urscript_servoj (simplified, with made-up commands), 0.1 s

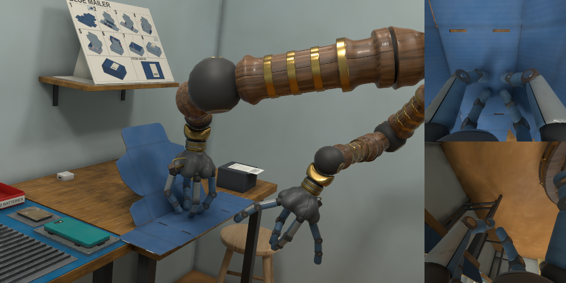R joints 60 53 -127 128 21 -74 -39, 473 -59 767, 35 22 -91, -53 85 0, 10, tips 0 -14 179, 140 0 161, 0 15 179, -130 0 167. L joints 20 75 -104 78 78 -74 -75, 724 21 821, 0 0 -100, 72 69 0, 39, tips 0 29 179, 30 0 179, 0 -29 179, -29 0 178. Torso joints 373. Base. Camera 78 1113 1309, 47 -86 -21, -86 -50 11
right: servoj([1.0509, 0.9273, -2.2153, 2.2308, 0.3627, -1.2849, -0.6744])
right: rq_move(242)
right: set_thumb([0.000, -0.014, 0.179])
right: set_index([0.140, 0.000, 0.161])
right: set_middle([0.000, 0.015, 0.179])
right: set_ring([-0.130, 0.000, 0.167])
left: servoj([0.3428, 1.3158, -1.8116, 1.3549, 1.3634, -1.2914, -1.3024])
left: rq_move(204)
left: set_thumb([0.000, 0.029, 0.179])
left: set_index([0.030, 0.000, 0.179])
left: set_middle([0.000, -0.029, 0.179])
left: set_ring([-0.029, 0.000, 0.178])
set_torso([0.373])
set_base([0.000, 0.000, 0.0000])

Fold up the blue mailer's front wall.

right: servoj([0.9742, 0.9602, -2.0756, 2.2114, 0.5253, -1.3563, -0.7165])
right: set_index([0.140, 0.000, 0.160])
right: set_ring([-0.141, -0.003, 0.160])
left: servoj([0.3416, 1.3035, -1.8188, 1.3454, 1.3557, -1.2781, -1.3039])
left: rq_move(198)
left: set_thumb([0.000, 0.030, 0.179])
left: set_index([0.029, 0.000, 0.180])
left: set_middle([-0.001, -0.032, 0.180])
left: set_ring([-0.034, 0.001, 0.180])
set_base([0.000, 0.000, -0.0003])
